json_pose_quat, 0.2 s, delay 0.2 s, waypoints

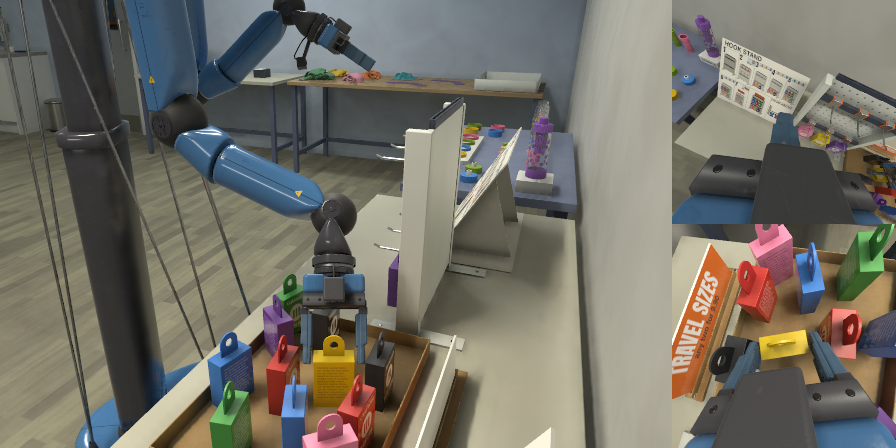R 335 -505 824, -8 -61 -79, -99 13 0, 71. L 490 88 1198, 80 -25 -54, -25 -97 7, 0. Base. Camera 258 -1136 1301, 12 92 -38, 99 -13 0
{"right": {"position": [0.335, -0.505, 0.824], "rotation": [0.245, 0.625, -0.709, 0.216], "gripper": 0.071}, "left": {"position": [0.490, 0.088, 1.198], "rotation": [0.091, 0.873, -0.093, 0.470], "gripper": 0.000}, "base": [0.000, 0.000, 0.000]}

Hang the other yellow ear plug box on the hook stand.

{"right": {"rotation": [0.244, 0.625, -0.709, 0.215], "gripper": 0.055}, "left": {"rotation": [0.091, 0.875, -0.093, 0.466]}, "base": [0.000, 0.000, 0.001]}
